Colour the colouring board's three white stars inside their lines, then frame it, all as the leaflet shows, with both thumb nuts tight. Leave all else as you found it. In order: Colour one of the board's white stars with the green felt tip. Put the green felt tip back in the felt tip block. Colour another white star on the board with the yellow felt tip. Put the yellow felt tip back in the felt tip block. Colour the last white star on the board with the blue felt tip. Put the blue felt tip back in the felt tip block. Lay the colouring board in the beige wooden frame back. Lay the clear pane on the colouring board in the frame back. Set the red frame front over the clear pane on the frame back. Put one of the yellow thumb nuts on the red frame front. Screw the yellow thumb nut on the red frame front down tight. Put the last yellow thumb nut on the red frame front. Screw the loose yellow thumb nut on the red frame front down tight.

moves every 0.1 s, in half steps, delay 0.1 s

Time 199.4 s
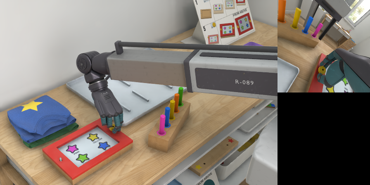C534 R485699487500600500559500419023t515529622i524566623m506567624r491531578l481532570e487642496

R501498503500532500500t500504498i499497499m500495498r500499498l501500500
R501498503500560500500t501510497i499496499m499493497r500499496l502499497
R501498503501584503500t501512496i499495499m499492497l502499496
R501498503501602503500t502510497r500499496
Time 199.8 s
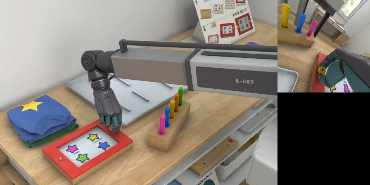C534 R485698487501600501538500407021t515530622i523565623m506566623r491531577l482532569e491642499

R501498503499610502500t502510497i499493499m500492497r500499496l502500496
R501498503499610502500t501510497r500499496l502500496
R501500503500610500500r500499496l501500496
R498500504502610501500r500499496l501499496
